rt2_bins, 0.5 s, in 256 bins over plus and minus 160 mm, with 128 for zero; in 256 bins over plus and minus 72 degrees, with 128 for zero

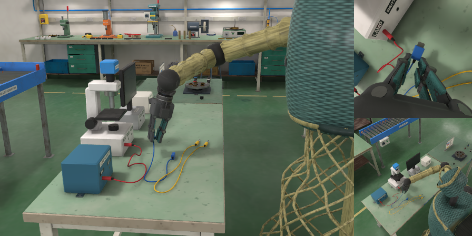R 678 35 80, 23 10 -97, -81 -52 -25, 20. Base. Camera 264 1352 598, 23 -92 -31, -97 -24 -1

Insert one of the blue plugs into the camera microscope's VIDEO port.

0 148 68 128 107 130 195 230 128 128 128
